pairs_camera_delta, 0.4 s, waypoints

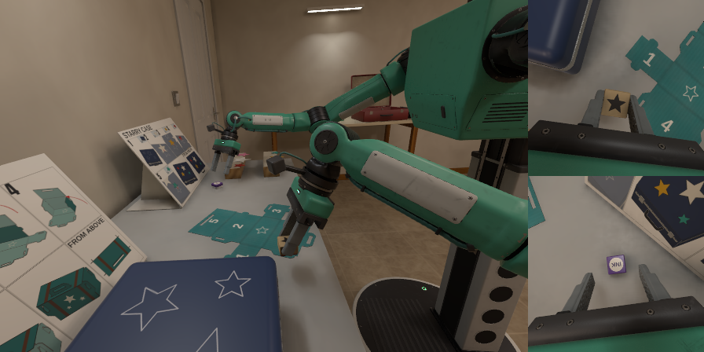R -177 -25 951, -26 96 -7, -78 -17 60, 66. L 45 131 467, -38 88 27, -10 -33 94, 35. Base. Camera 357, -6 -94 -34

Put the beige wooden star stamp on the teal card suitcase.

R: position x=+0 y=+0 z=+0 | L: position x=-38 y=-18 z=+75 rotation rx=+1.5 ry=+23.8 rz=+8.7 grip=-13 | base forward=+0 left=+0 turn_left=+0.0
